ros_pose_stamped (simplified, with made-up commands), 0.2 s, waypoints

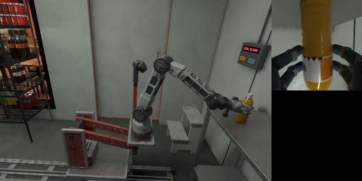R 947 -168 956, 93 25 -25, -26 97 0, 52, tips 18 -33 146, 18 35 146, -18 36 146, -18 -32 146. Base. Camera 259 -1010 1398, -1 92 -39, 100 3 3
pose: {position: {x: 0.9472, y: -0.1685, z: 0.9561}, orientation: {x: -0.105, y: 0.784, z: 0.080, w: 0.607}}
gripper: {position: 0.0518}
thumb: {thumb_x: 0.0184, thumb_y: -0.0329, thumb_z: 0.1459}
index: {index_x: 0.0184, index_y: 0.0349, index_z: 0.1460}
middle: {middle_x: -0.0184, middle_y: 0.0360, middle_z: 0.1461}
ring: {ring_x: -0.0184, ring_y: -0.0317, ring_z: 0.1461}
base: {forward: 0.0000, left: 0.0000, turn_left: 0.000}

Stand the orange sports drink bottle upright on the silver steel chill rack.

pose: {position: {x: 0.9471, y: -0.1683, z: 0.9532}, orientation: {x: -0.106, y: 0.785, z: 0.080, w: 0.605}}
gripper: {position: 0.0558}
thumb: {thumb_x: 0.0184, thumb_y: -0.0339, thumb_z: 0.1459}
index: {index_x: 0.0184, index_y: 0.0379, index_z: 0.1462}
middle: {middle_x: -0.0184, middle_y: 0.0384, middle_z: 0.1462}
ring: {ring_x: -0.0184, ring_y: -0.0340, ring_z: 0.1460}
base: {forward: 0.0000, left: 0.0000, turn_left: -0.001}
